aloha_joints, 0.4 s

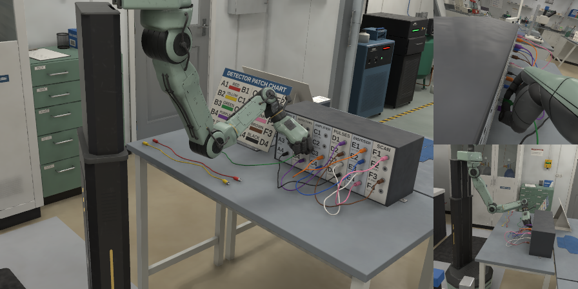R joints -30 22 89 -41 -97 100, 665 176 85, 36 11 -92, 29 -96 0, 0, tips 21 41 129, 25 67 131, 8 55 75, -14 52 67. Torso joints 708. Base. Camera -266 -1411 831, 32 87 -37, 95 -32 4
[-0.529, 0.387, 1.558, -0.720, -1.697, 1.753, 0.00, 0.021, 0.041, 0.129, 0.025, 0.067, 0.131, 0.008, 0.055, 0.075, -0.014, 0.052, 0.067, 0.708, 0.000, 0.000, 0.000]

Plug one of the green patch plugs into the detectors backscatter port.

[-0.527, 0.405, 1.530, -0.718, -1.687, 1.758, 0.00, 0.024, 0.058, 0.121, 0.028, 0.050, 0.121, 0.008, 0.055, 0.075, -0.013, 0.052, 0.068, 0.708, 0.000, 0.000, 0.000]
